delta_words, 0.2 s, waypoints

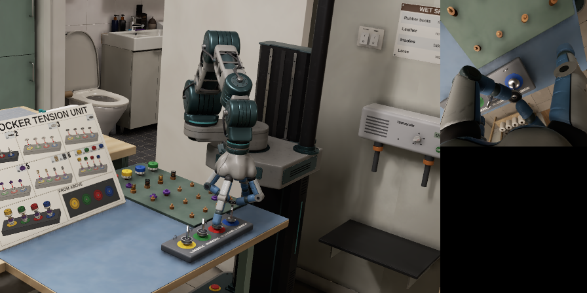R 88 657 1518, 0 100 0, 93 0 -37, 17, tips 0 -17 127, 110 0 149, 0 18 128, -109 0 149. Base. Camera 722, 3 31 95, 100 -9 0

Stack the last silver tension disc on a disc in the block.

R down 5 close 15t500502499i500500500m500497498r500500499 B500500500
